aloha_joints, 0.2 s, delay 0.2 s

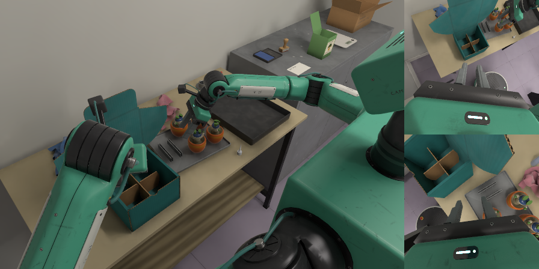R joints 67 33 -70 98 -108 69 -3, 644 -53 189, 24 43 -87, 89 -46 1, 47. L joints 49 67 -8 137 -85 98 26, 430 296 433, 47 -33 -82, -56 -83 1, 22. Torso joints 695. Base. Camera 31 467 906, 52 -52 -68, -68 -74 4
[0.847, 1.162, -0.140, 2.399, -1.490, 1.718, 0.449, 0.20, 1.163, 0.576, -1.228, 1.703, -1.883, 1.200, -0.054, 0.43, 0.695, 0.000, 0.000, 0.000]

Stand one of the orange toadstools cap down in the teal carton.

[0.847, 1.163, -0.140, 2.399, -1.490, 1.718, 0.449, 0.20, 1.089, 0.749, -1.176, 1.764, -1.926, 1.115, 0.042, 0.47, 0.694, 0.000, 0.000, 0.000]
